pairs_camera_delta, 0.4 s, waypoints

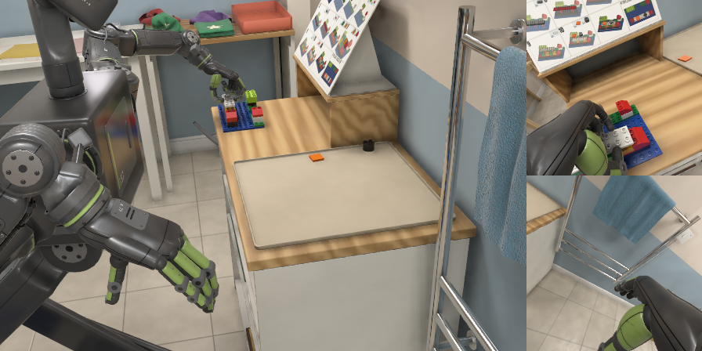R -124 142 682, 6 88 47, 100 -6 -3, 96, tips 15 -12 123, 21 106 124, 4 106 125, -13 107 122, -28 104 102. L -104 -225 1748, 12 98 19, -98 14 -12, 16, tips 17 -24 107, 18 -66 108, 7 -44 68, -10 -41 60, -21 -40 54. Base. Camera 679, -6 -88 -47

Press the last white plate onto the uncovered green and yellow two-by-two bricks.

R: position x=+0 y=+0 z=+0 rotation rx=+0.1 ry=+0.0 rz=+0.0 | L: position x=+0 y=+4 z=+4 rotation rx=-5.7 ry=+0.9 rz=+0.5 grip=-3 thumb thumb_x=-1 thumb_y=-1 thumb_z=-1 index index_x=+1 index_y=+4 index_z=-2 middle middle_x=+0 middle_y=+0 middle_z=+0 ring ring_x=+0 ring_y=+0 ring_z=+0 little little_x=+1 little_y=+0 little_z=+0
